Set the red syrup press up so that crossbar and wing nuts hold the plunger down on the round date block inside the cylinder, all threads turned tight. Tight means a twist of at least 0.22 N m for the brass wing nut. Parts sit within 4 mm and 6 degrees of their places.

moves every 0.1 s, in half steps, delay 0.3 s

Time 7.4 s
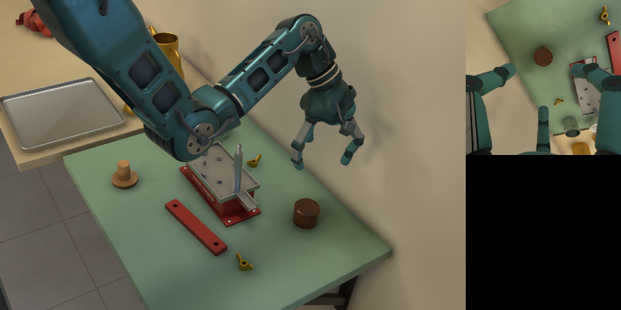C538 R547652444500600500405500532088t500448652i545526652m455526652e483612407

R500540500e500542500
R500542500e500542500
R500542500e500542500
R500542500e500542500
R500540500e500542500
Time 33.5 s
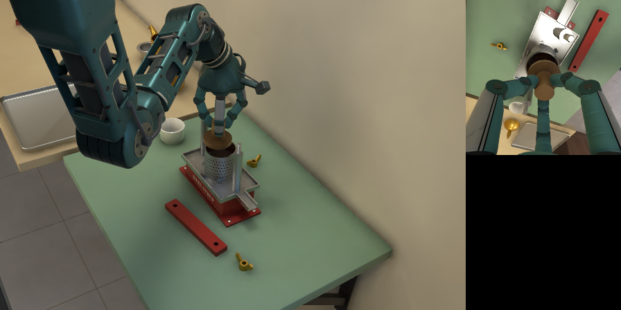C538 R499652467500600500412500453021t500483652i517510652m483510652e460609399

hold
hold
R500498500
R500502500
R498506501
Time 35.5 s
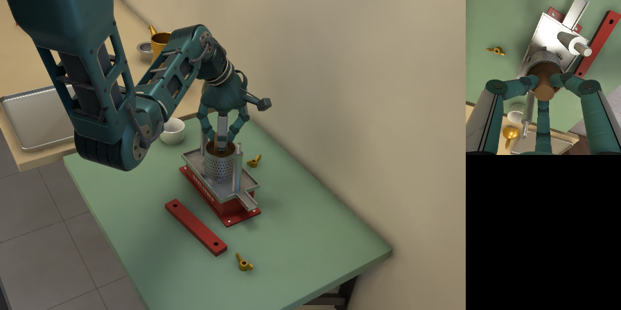C538 R500661467500600501412501453021t500483652i517510652m483510652e460610398

hold
hold
hold
R500498500t500518490i476485485m523488486
R500496500t500506497i491495496m508495496
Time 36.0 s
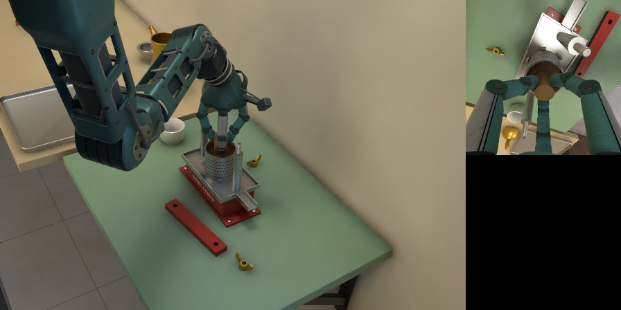C538 R500661467500600500412500453021t500483652i517510652m483510652e460610397

Rt500499500i501500500m499500500
Rt500499500
Rt500499500i501501500m499501500
Rt500498500i501501500m499501500
Rt500494500i504502500m495503500
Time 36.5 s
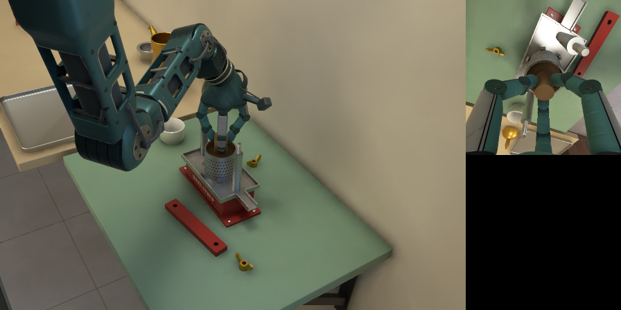C538 R500661467500600500412500453025t500481652i518511653m481511652e460610397

R500498500t500487500i509505499m490506500
R500486500t500484500i513508499m486508500
R497468500500504500500t500482500i516509500m485509500
R484444495500516500500t500483500i515509500m485509500
R468432486500530500500t500489500m491505500
R443458472498538501500
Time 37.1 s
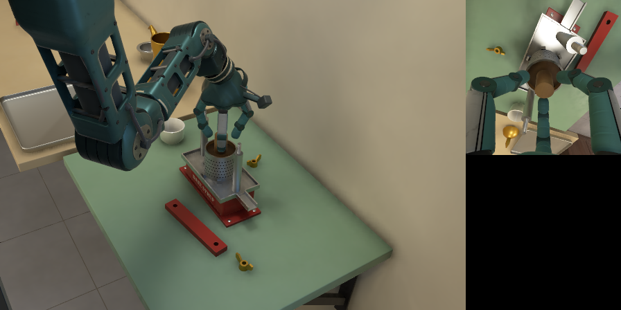C538 R500659467500600500412500453052t500466652i529517652m470518652e460610398

R425498455498542501500
R439534433498544501500
R470550418500544500500
R500562411498542501500
R513570416498542501500
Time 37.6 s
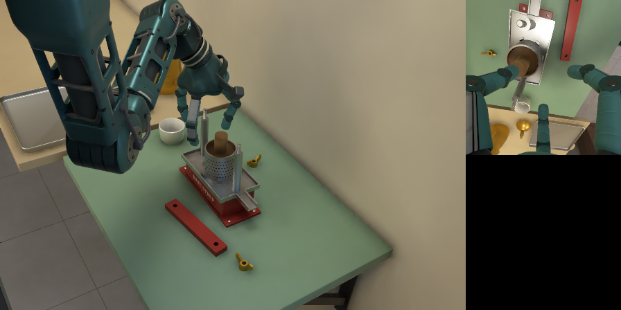C538 R488651460500600500402500480079t500452652i541524652m459524652e457610396

R516582434498542501500
R513588453500540500500
R508582474500534500500
R502568486500528500500
R502546496500516500500
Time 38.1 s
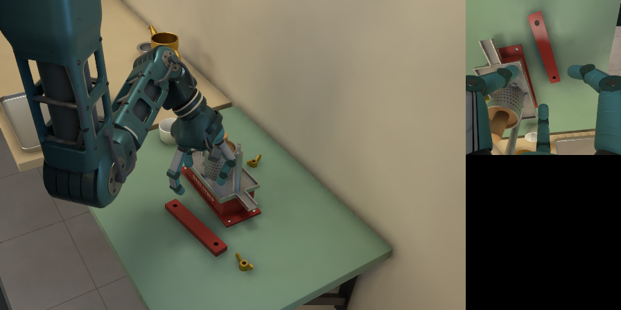C538 R488668440500600500402500518079t500452652i541524652m459524652e453612381

R502526499500508500500
R500510500
hold
hold
hold
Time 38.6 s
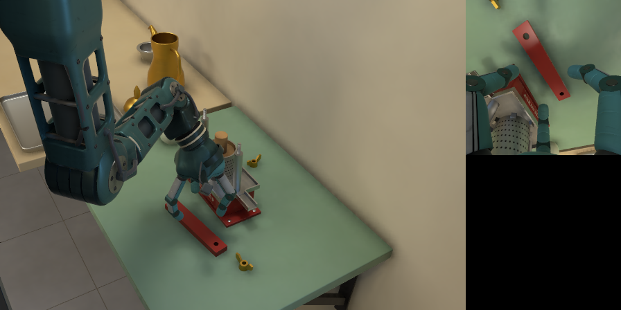C538 R489681438500600500406500535079t500452652i541524652m459524652e453612382

R500512500t500503500i498499500m502499500
R502524499500498500500t500505500i496498500m504498500
R502538499
R503548500t500505500i496498500m504498500
R501546502t500505500i496498500m504498500
R501536502t500505500i496498500m504498500
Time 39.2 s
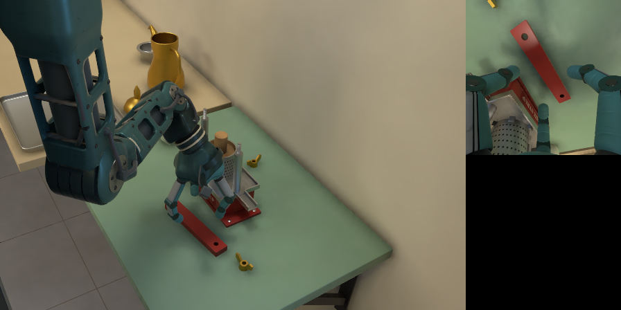C538 R489684438500600500406500534075t500455652i540523652m460523652e453612382

R500524500t500505500i496498500m504497500
R499514498t500505500i496498500m504497500
R500506500t500505500i496498500m504497500
Rt500505500i496498500m504497500
Rt500505500i496498500m504497500
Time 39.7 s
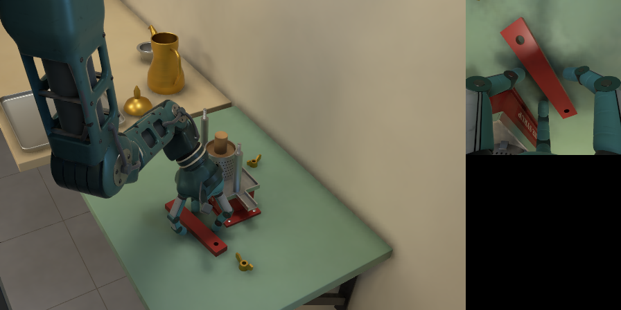C538 R489694438500600500406500534062t500462652i535520652m465520653e454612385

Rt500505500i496498500m504497500
Rt500505500i496498500m504497500
Rt500505500i496498500m504498500
Rt500505500i496498500m504498500
Rt500499500i500500501m504498500
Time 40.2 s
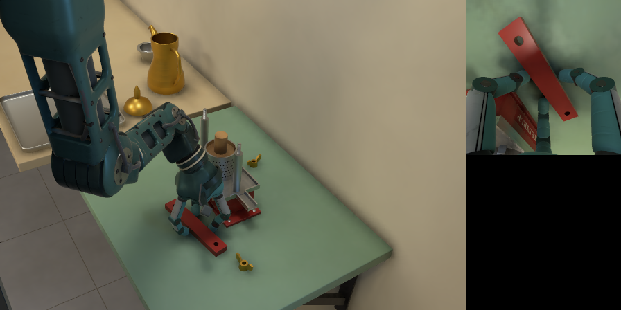C538 R489695438500600500406500534048t500470652i529517652m472516652e455612386

Rt500499500i501500500m504497500
R500500500499500498500m505497500
Rm505497500
Rm505497500
Rt500501499i498499499m502499499
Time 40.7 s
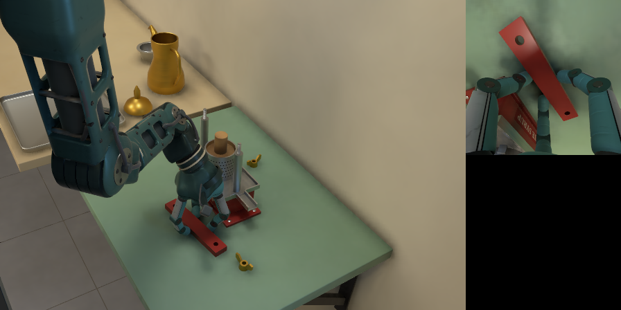C538 R489695438500600500406500534041t500472653i527516653m477513653e455612386

Rt500505498i493496498m506496497
Rt500509497i487493496m511494494
Rt500511496i485491494m514492493
hold
hold
R500482500t500505498
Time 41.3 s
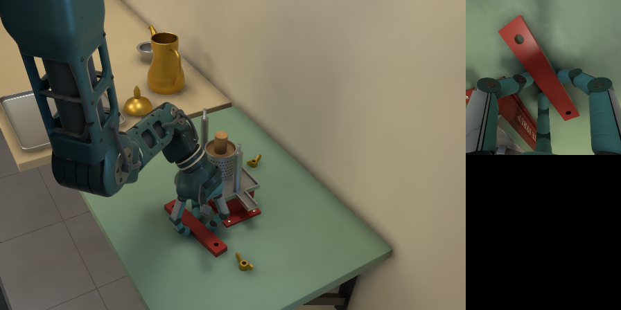C538 R489695438500600500406500534035t500476651i527516652m481511652e455612386

R499460498
R500430500501502502500
R502406499501506502500
R504390505500508500500
R503388508500508500500
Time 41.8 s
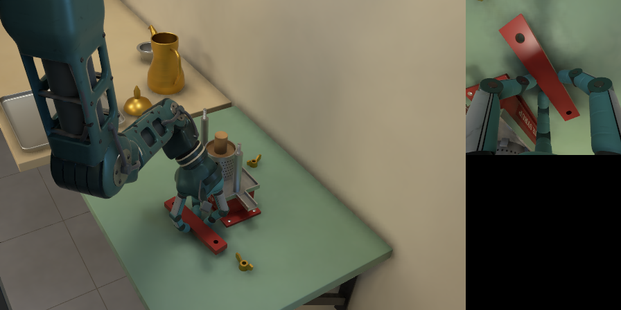C538 R489691438500600500406501534030t500480650i528516652m484509651e454612384

R507390520500508500500
R514394529500508500500
R522404551500508500500
R529418568498508501500
R537442585498508501500
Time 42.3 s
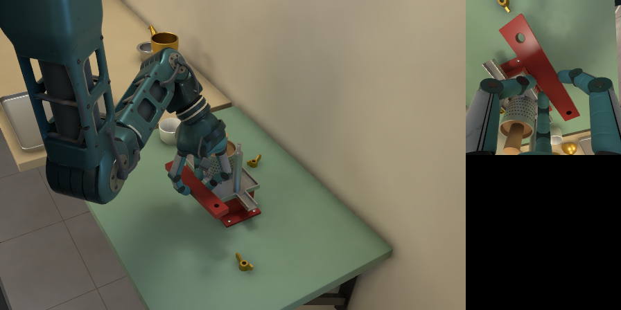C538 R490665440500600501408500540030t500480650i528516652m484509651e454612383

R539464591498506501500
R536482583500506500500
R529490568502506499500
R519498543
R509502523
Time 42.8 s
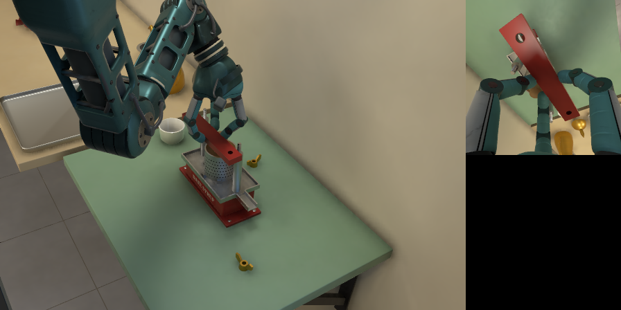C538 R497647457500600500411500546030t500480650i528516652m484509651e461607405

hold
hold
hold
hold
hold
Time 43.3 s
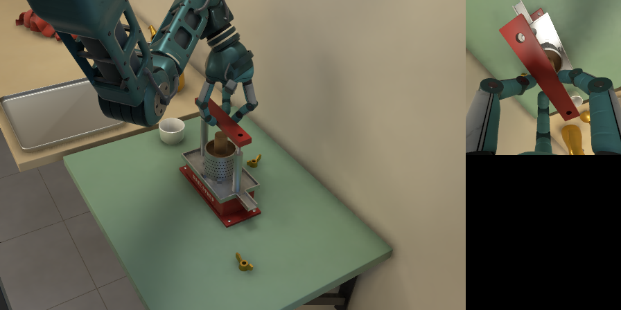C538 R502646468500600500412500548030t500480650i528516652m484509651e465603415

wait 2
R500500500497500502500
R500502503495502504500
R500502503495502504500
R501504502495502504500
R501504502
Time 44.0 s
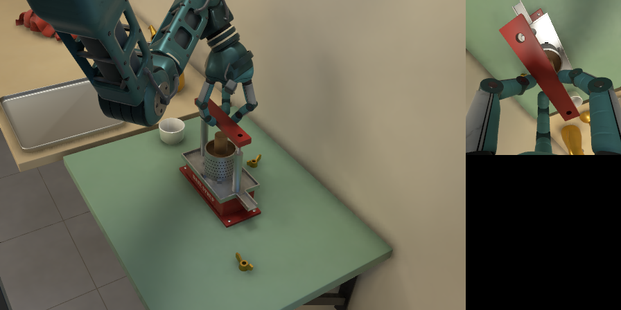C538 R502647468499600499412500548030t500480650i528516652m484509651e465603415

R500504500
R499506498
R499508498
R500512500
R500514500
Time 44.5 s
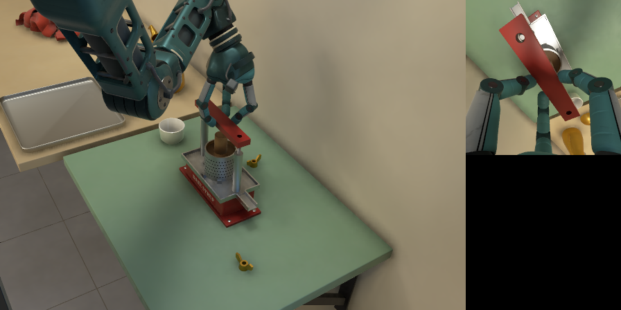C538 R502648468497600497413499549030t500480650i528516652m484509651e466602418

R500518500
R500520500
R499518498
R499512498
R500508500
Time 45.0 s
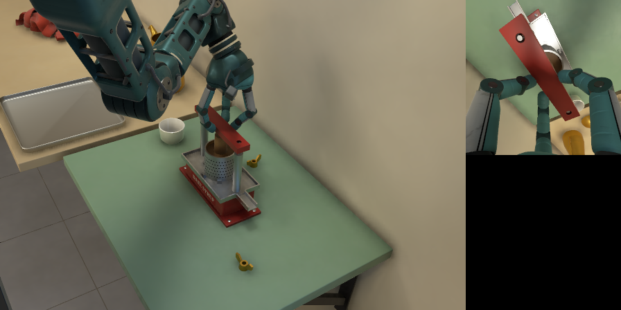C538 R502652468497600497413499549030t500480650i528516652m484509651e466602417

R502506499
R502504499
hold
hold
Rm509495495
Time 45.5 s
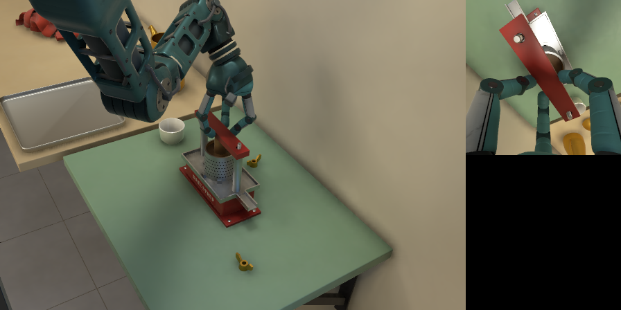C538 R502655468497600497413499549030t500481650i528516652m484509651e466602417

R500500500t500498500i490494496m503498498
Rt500488502i499499499m491505501
Rt500481503i505503500m483510502
Rt500482502i506504500m482511502
R500498500i507504500m486508501
Rt500497500i503502500m494503500
R499496498m499501500
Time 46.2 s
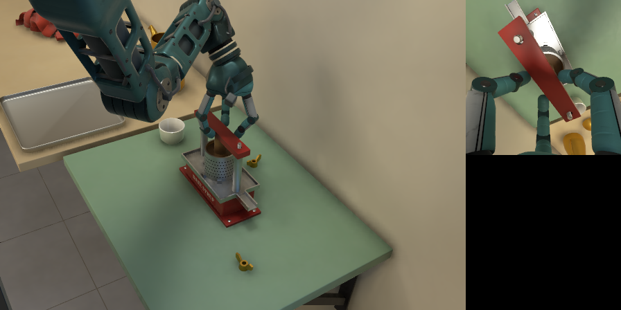C538 R502655468497600497413499549049t500466652i530517652m474515652e466602417

R500484497
R498468494502498499500
R491448474506492498500
R480442448508488497500
R474470420505490496500
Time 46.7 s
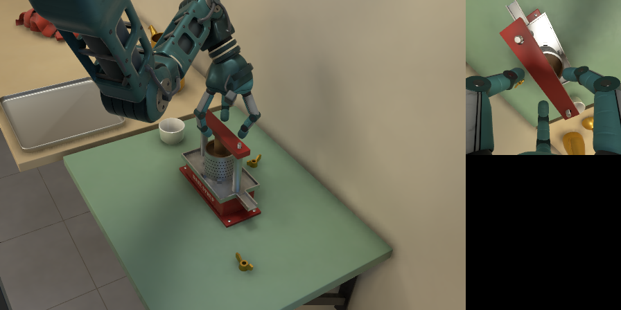C538 R502653468498600497413499549063t500461652i535520652m466520652e466602417

R471510402500494500500
R483542396498496501500
R500556398498496501500
R518564405497494500500
R530566412499492498500
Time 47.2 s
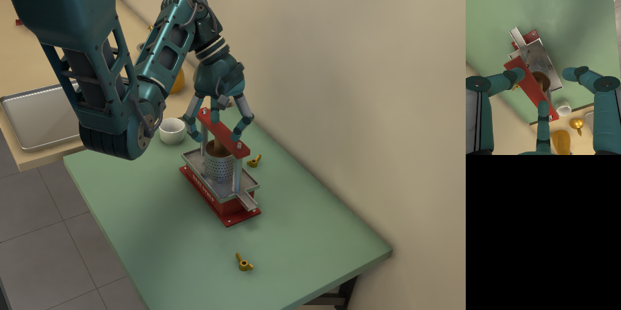C538 R496647451499600501410499543063t500461652i535520652m466520652e461608402

R539568415500492500500
R544568418500492500500
R546570424500492500500
R546570427500492497500
R538566440500492497500
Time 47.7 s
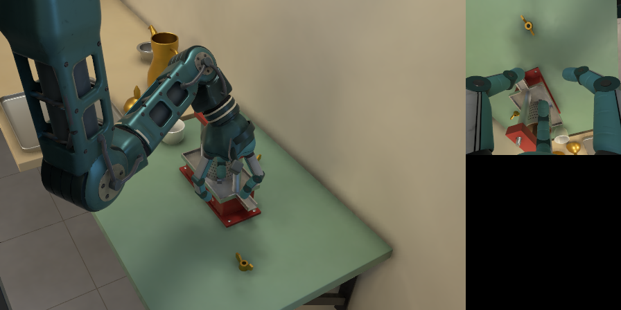C538 R503663428499600500407499537063t500461652i535520652m466520652e453612380

R530556453499494498500
R518538474
R508524487
hold
R500504497
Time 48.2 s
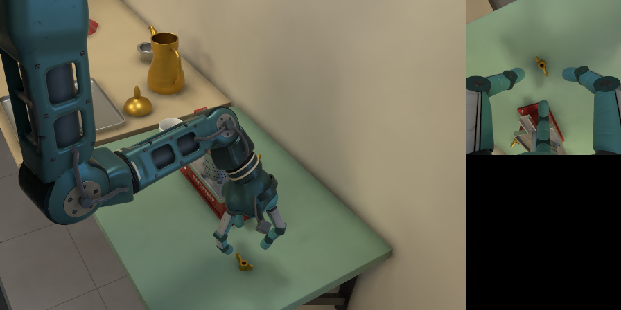C538 R512679413499600500405499531063t500461652i535520652m466520652e448612374

hold
hold
R501510502t500505500i496498500m504498500
R501522502
R504538502502498499500t500505500i496498500m504498500
R503548500t500505500i496498500m504498500
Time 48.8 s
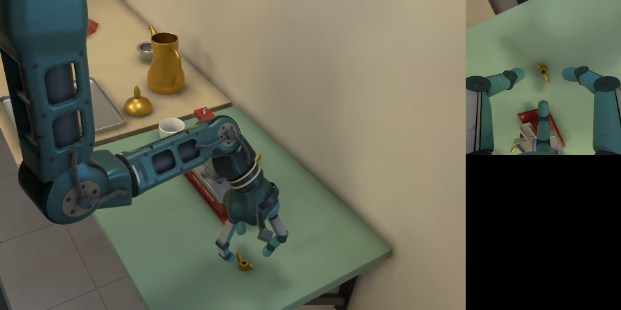C538 R513682412499600500405499531063t500461652i534520652m466520652e447612374

R502546499t500505500i496498500m504498500
R500536500t500505500i496498500m504498500
R500524500t500505500i496498500m504498500
R500514500t500505500i496498500m504498500
R500506500t500505500i496498500m504498500
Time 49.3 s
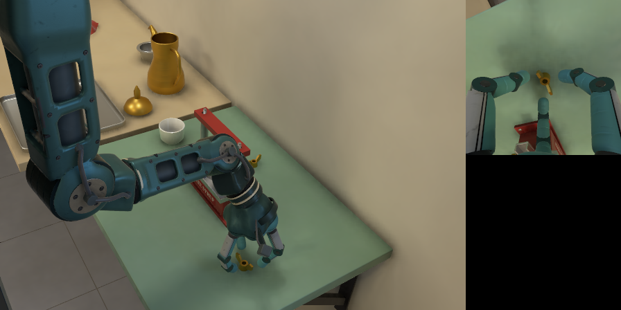C538 R513692412500600500405500530047t500469652i528516652m472516652e449612376

Rt500505500i496498500m504498500
Rt500504500i496498500m504498500
Rt500504500i496498500m504498500
Rt500504500i496498500m504498500
Rt500504500i496498500m504498500
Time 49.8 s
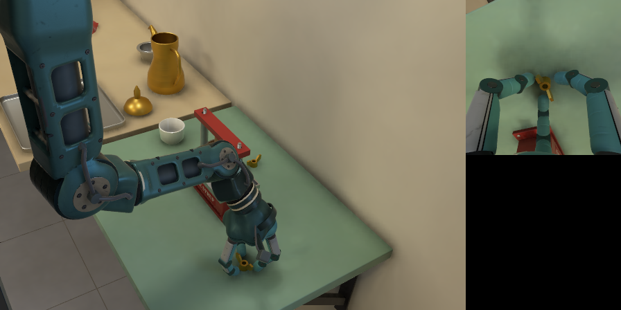C538 R513694412500600500405500530034t500477652i523513652m477513652e450612377

Rt500505500i496498500m504498500
Rt500504500i496498500m504498500
Rt500504500i496498500m504498500
Rt500505500i496498500m504498500
Rt500499500i501500500m504497500
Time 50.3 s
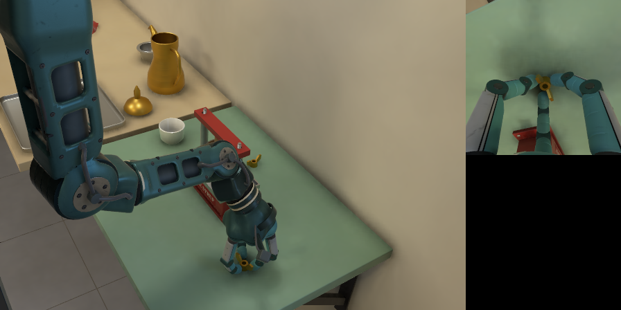C538 R513694412500600500405500530021t500484652i518510652m483510652e450612377

Rt500499500m505497500
Rt500504498i494497497m504497497
Rt500509497i489494495m508495495
Rt500507497i491495496m506497496
Rt500506497i490494496m507496496
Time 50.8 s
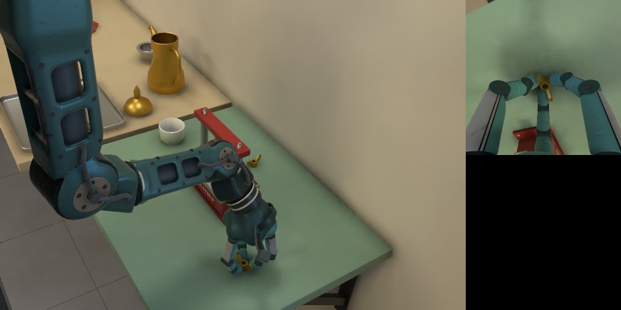C538 R513694412500600500405500530017t500485653i517510653m487507653e450612377

Rt500506497m508496496
Ri490494495
hold
hold
R500484500499500498500
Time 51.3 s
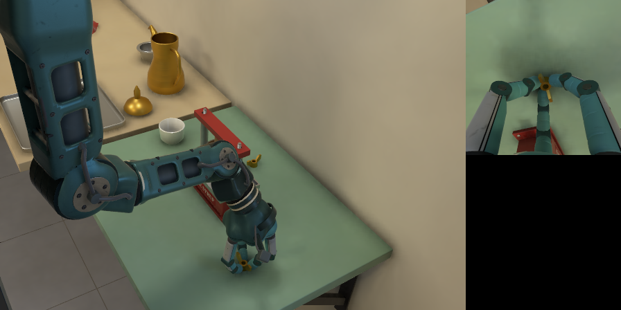C538 R513694412500600500405500530014t500487652i516509653m488507652e450612377

R501464502499496498500
R500434507500482500500
R499412516500468500500
R496398528500458500500
R495396541500456500500t500507496i488494494m509495495
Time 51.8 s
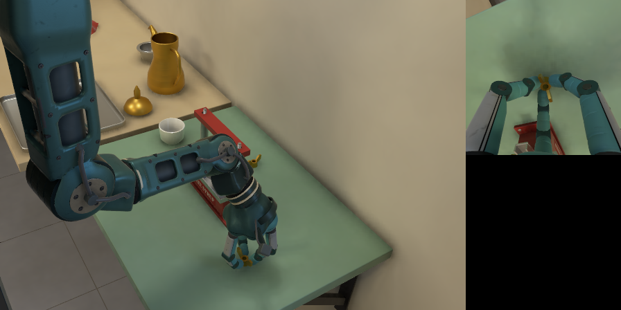C538 R513690412501600500404501528014t500487652i516509653m488507652e449612376

R493402555500454500500t500508496i487494494m510495495
R493408569500454500500t500509496i485493493m511494494
R493418579498454501500i485493493m511494494
R492426587500454503500i485493493m511494494
R492436590500456503500i485494493m511494494
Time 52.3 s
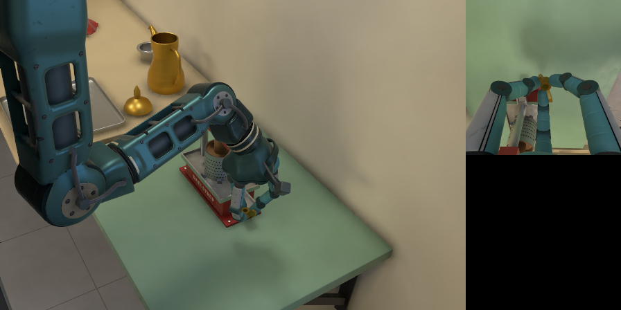C538 R512664422501600500400501492013t500487652i516509653m488507652e447612373

R490442591501456502500i485494492m511494494
R491460583500462500500i485494492m511494494
R493478569500470500500i485494492m511495494
R496496542501482502500i485494493
R499508518i485494493
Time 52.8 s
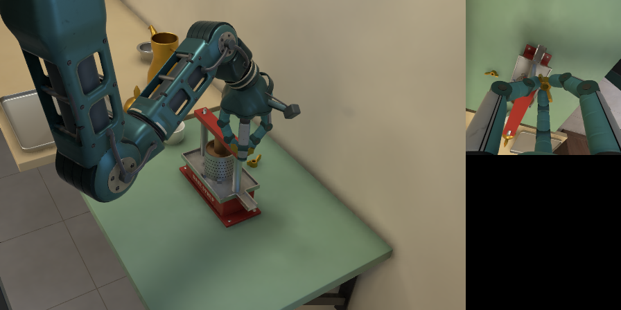C538 R509647445501600500411500454013t500488652i515509652m488507652e457612384

Ri485494493
Ri485494493m511495495
Ri485494493m510495495
R500502500i484494492
R500502500i484495492m511495494
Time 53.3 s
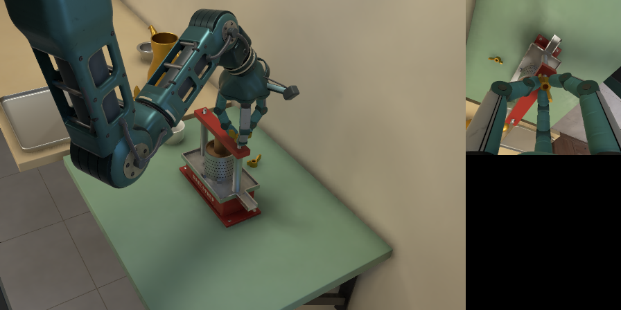C538 R509647452500600500417500444013t500487652i515509652m488507652e460611390

Ri484495492m511495494
R500502500i484495492m511495494
R501506502i484495492m511495494
R501508502i484495492m511495494
R500508500i484495492m511495494
